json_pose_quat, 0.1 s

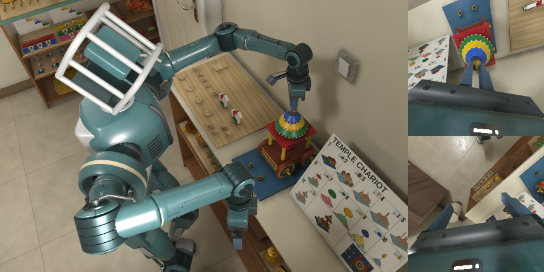R 392 -277 345, 0 0 -100, 0 100 0, 110. L 553 193 317, 1 0 -100, -5 100 0, 14. Base. Camera 432 -731 1238, -14 64 -76, 99 11 -9
{"right": {"position": [0.392, -0.277, 0.345], "rotation": [0.000, 0.000, -1.000, 0.000], "gripper": 0.110}, "left": {"position": [0.553, 0.193, 0.317], "rotation": [0.007, -0.025, 1.000, -0.002], "gripper": 0.014}, "base": [0.000, 0.000, 0.000]}

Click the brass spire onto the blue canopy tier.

{"left": {"position": [0.552, 0.193, 0.317], "gripper": 0.030}}
